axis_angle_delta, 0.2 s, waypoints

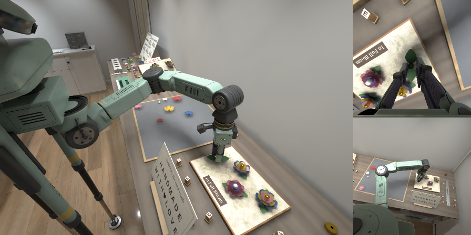R 688 -231 920, 0 0 -100, 50 87 0, 19. Base. Camera 397 -567 1406, 29 76 -58, 92 -38 -4

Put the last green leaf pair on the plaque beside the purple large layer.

position: 0.0 0.0 -2.3; gripper: 1.7
base: 0.0 0.0 0.0
